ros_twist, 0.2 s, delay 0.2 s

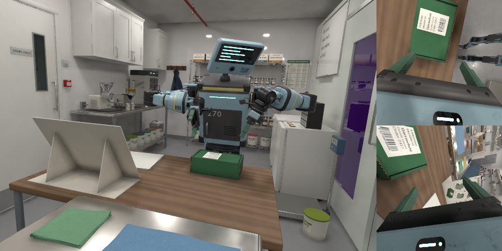R 501 -104 1064, 85 5 -52, 52 -3 85, 110. L 510 165 1062, 0 -43 -90, -100 4 -3, 110. Base. Camera 1659 198 1280, -95 -26 -17, -27 96 4

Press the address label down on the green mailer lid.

right_twist: {linear: {x: 0.000, y: 0.000, z: 0.000}, angular: {x: 0.00, y: 0.00, z: 0.00}}
right_gripper: {position: 0.110}
left_twist: {linear: {x: 0.000, y: 0.000, z: 0.000}, angular: {x: 0.00, y: 0.00, z: 0.00}}
left_gripper: {position: 0.110}
cmd_vel: {linear: {x: 0.000, y: 0.000}, angular: {z: 0.00}}
